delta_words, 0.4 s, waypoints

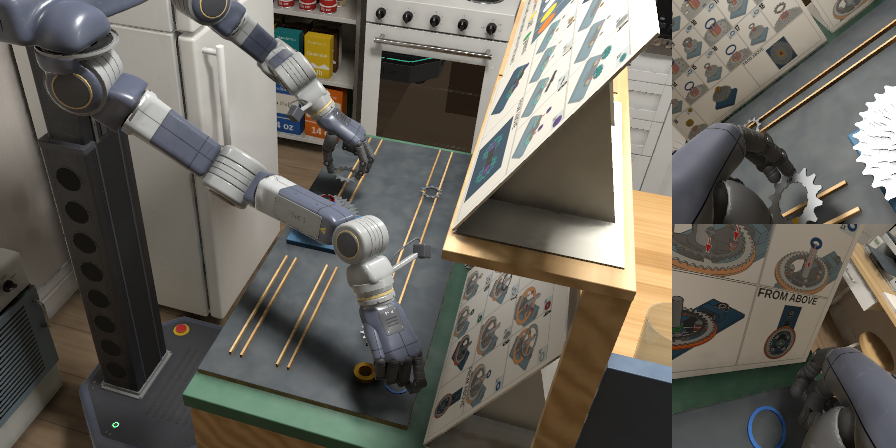R 121 865 733, 0 100 0, 46 0 -89, 31, tips 16 15 108, 16 79 108, 6 44 74, -10 40 66, -21 39 60. L 42 812 1265, 1 100 0, -97 2 24, 49, tips 15 -15 124, 24 -78 125, 6 -80 125, -10 -41 57, -22 -40 52. Base. Camera 899, 2 61 80, 100 -3 0

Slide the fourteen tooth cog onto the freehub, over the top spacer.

R right 0 open 1t500500500i500500500m500500499r500500500l501500500 L left 28 up 29 near 87 ccw 3 close 15t501488498i500504500m500508498r500499499l500500500 B500500500
